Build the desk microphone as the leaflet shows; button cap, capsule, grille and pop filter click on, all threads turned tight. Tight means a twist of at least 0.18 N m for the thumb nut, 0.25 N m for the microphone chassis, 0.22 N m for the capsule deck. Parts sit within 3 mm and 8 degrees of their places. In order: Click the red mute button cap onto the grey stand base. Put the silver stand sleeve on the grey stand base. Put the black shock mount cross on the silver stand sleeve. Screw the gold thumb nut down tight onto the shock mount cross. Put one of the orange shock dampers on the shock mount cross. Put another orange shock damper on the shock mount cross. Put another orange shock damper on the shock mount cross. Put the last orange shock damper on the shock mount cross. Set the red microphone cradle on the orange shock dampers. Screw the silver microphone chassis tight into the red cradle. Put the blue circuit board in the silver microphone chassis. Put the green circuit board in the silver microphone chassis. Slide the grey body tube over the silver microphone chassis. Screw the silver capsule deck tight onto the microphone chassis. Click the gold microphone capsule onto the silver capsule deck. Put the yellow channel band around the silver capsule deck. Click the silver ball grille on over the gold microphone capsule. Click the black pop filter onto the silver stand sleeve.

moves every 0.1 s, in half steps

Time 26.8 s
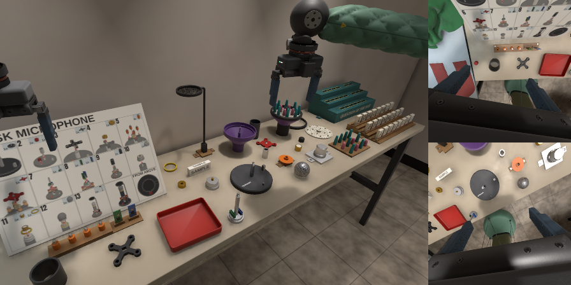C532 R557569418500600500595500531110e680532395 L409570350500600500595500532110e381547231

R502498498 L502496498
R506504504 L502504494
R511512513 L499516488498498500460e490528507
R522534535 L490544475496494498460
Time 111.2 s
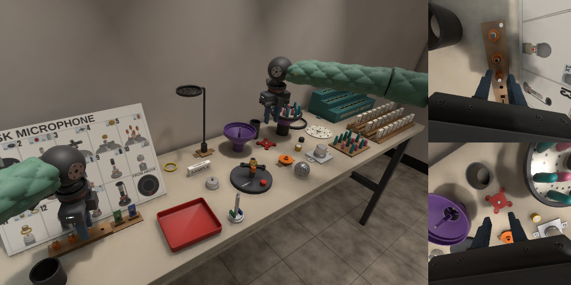C532 R562618481500600500593500537033e668558410 L421640359500600500476500597029e375574242

L502502500
hold
L502496500500500500471
hold
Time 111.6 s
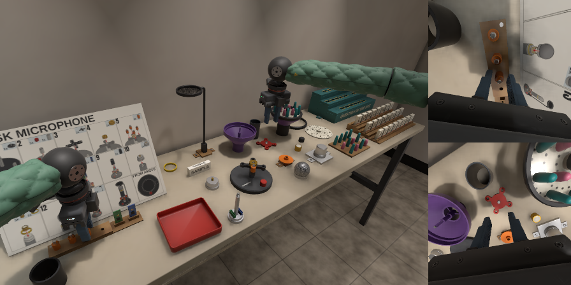C532 R562618481500600500593500537033e668558410 L421641360500600500475500597019e375574242

hold
hold
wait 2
L502486498
L504470500
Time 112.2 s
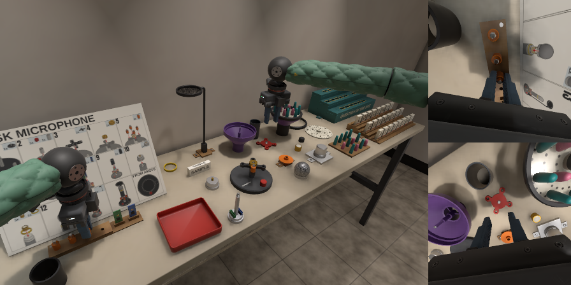C532 R562618481500600500593500537033e668558410 L421640360500600500475500597014e375574242

L512440503e503476522
L527412512500502500500e504462532
L560404532e508448568
L591416553500502500500e514440603
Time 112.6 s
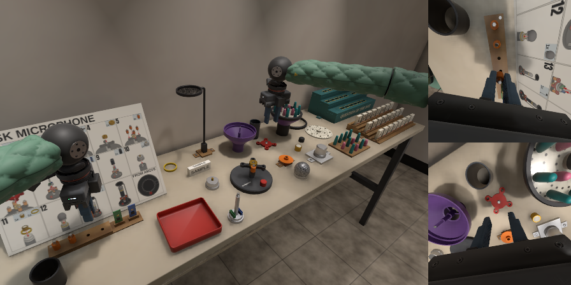C532 R562618481500600500593500537033e668558410 L427625363501600500476500597014e376567247

L614442567500504500500e522434627
L618474567500504500500
L623488571500504500500
L620496569500504498500e542460638
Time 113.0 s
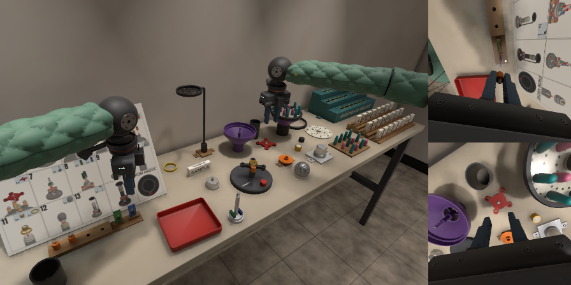C532 R562618482500600500593500537033e667558410 L452617378500600499479500598014e381555273

L622498569502504498500e550462635
L622496567502504500500e558468635
L625496571502504500500e566474636
L623498571500504498500e572480632
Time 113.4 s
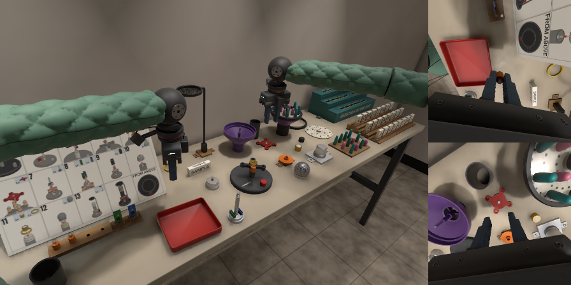C532 R562618481500600500593500537033e668558410 L478617393500600500482500598014e393547301

L620498569500504498500e578486628
L620496569502504498500e584490623
L623498571502504498500e589494619
L618498567502504500500e593498611
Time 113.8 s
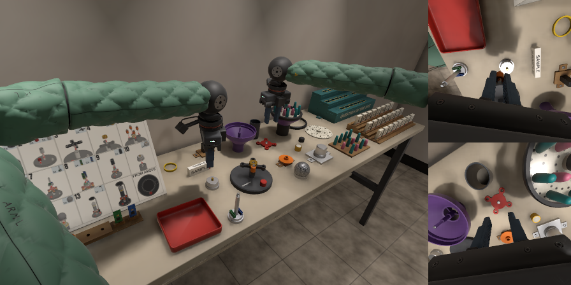C532 R563618482500600500593500537033e668558410 L504617409501600499485501599014e410542326

L618496567502504500500e597506606
L612498563502504498500e596508596
L581512549
L552522531
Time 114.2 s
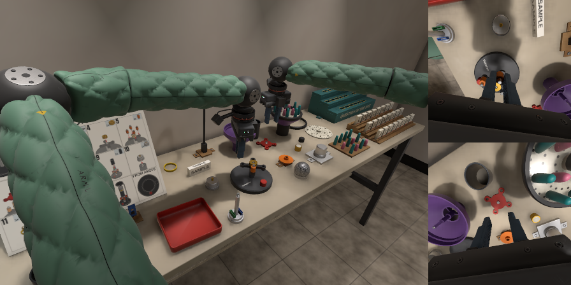C532 R563618482500600500593500537033e668557410 L527618423501600499487501599014e428542344

L523522513
L506512502
L496504498
hold
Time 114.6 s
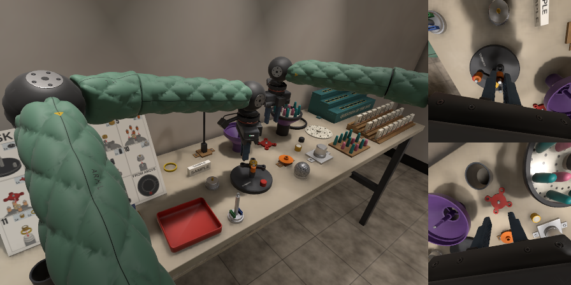C532 R563618482500600500593500537033e668557410 L530622425502600500487500599014e431544347

hold
L500496498
hold
hold
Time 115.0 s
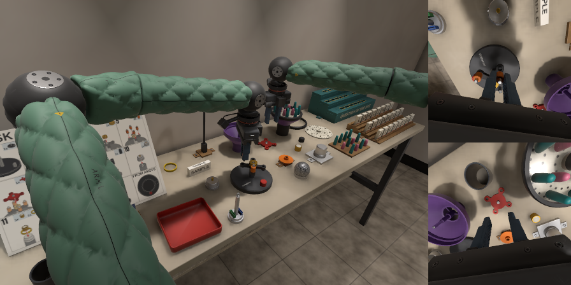C532 R563618482500600500593500537033e668557409 L530622425502600500487500599014e431544347

L496498496
L494498494
hold
hold
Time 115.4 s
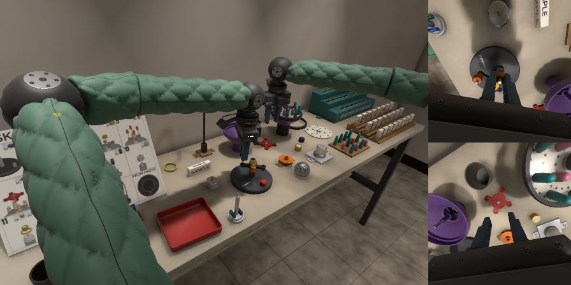C532 R563618482500600500593500537033e668557410 L529622424502600500487500599014e430544347

L500496498
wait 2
L498500498
L498504500
L500512500
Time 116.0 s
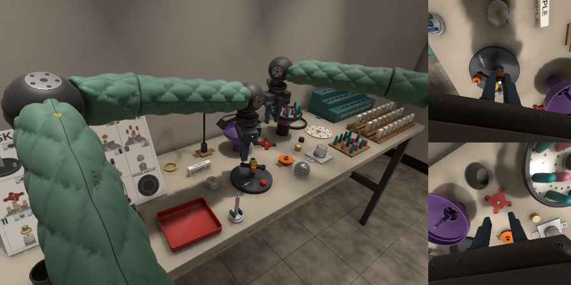C532 R563618482500600500593500537033e668557410 L529623425502600500487500599014e430544347

L500518498
L500520496
L498516496
L498508496
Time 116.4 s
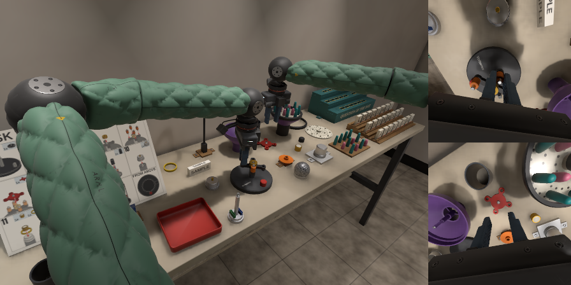C532 R563618482500600500593500537033e668557410 L529627425502600500487500599014e430547348

hold
L500500498
hold
hold
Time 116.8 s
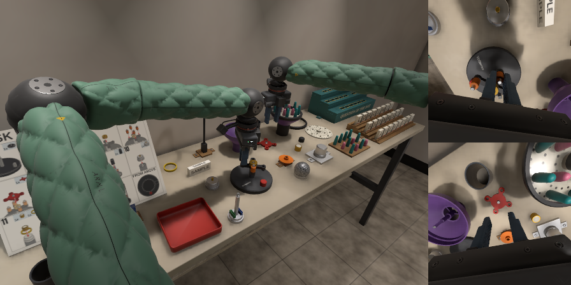C532 R563618482500600500593500537033e668557410 L529627425502600500487500599014e430547348

L498500498500502500510
hold
hold
L500496496
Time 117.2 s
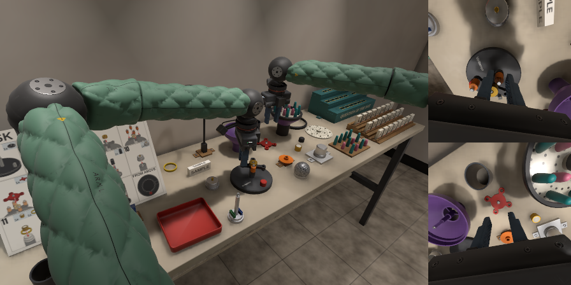C532 R563618482500600500593500537033e668558410 L529628425502600500488500599024e430547348

L500494496
L500486498e508500506
L500476498
L496456494
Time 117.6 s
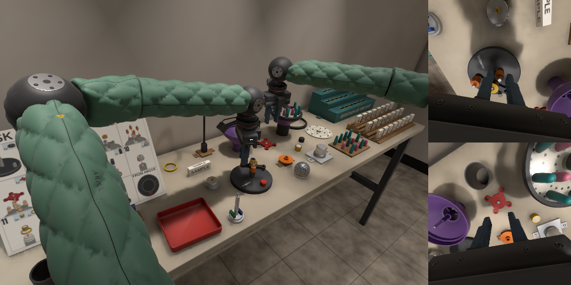C532 R563618482500600500593500537033e668558409 L529625425502600500488500599024e431545348

L487436491500498500505
L460444476
L429466456500498500500e445494451
L400486438500498500500e422504431
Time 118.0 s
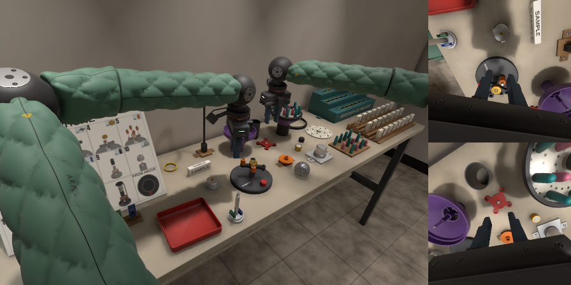C532 R563618482500600500593500537033e668558410 L521616420502600500487500599029e423541340

L387492429500496500500e415512419
L377498425e410518407
L377498423498496500500e414524403
L381498427e422526403
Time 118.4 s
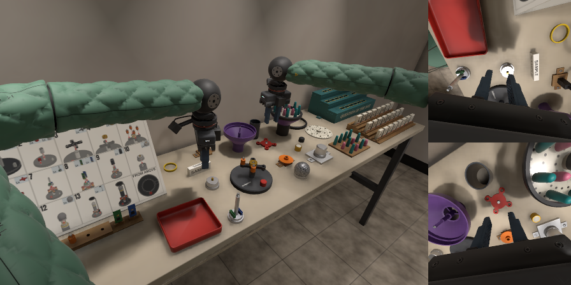C532 R563618482500600500593500537033e668558409 L493615403502600500484500599029e404543318

L379498425500496502500e425528394
L381498427500496502500e433530394
L377498423e437532386
L379496427498496502500
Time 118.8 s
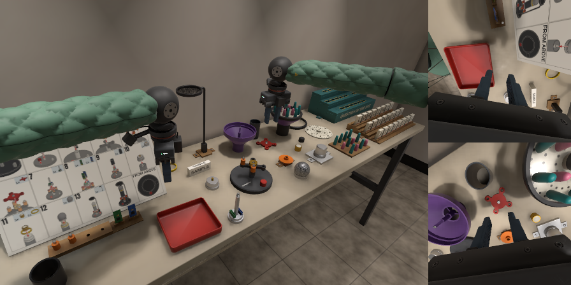C532 R563618481500600500593500537033e668558409 L468615387501600500482500598029e389548292

L379496425
L381498427500496502500e459542386
L381498427e467544388
L381498427498496500500e471548386
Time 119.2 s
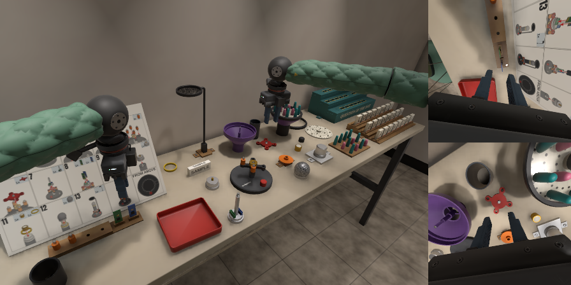C532 R562618481500600500593500537033e668558410 L442615371501600501479500598029e379557264

L381500427498496502500e479550393
L386520431500496502500e486556399
L394546434e490562406
L419562449498498502500e496548438
